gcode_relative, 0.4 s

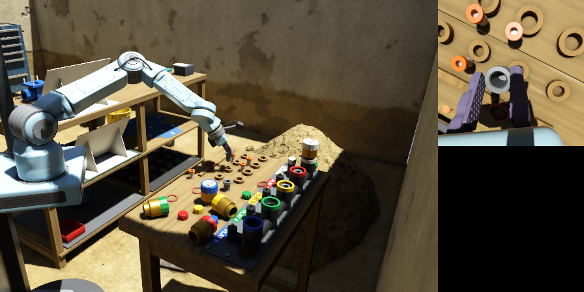R 727 8 80, 53 -8 -84, -15 -99 0, 30. Base. Camera 341 -1201 674, 25 88 -41, 97 -26 3

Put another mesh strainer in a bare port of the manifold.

G91 G1 X-7.8 Y-87.1 Z36.3 A-0.1 B-0.1 C-0.9 S26.2
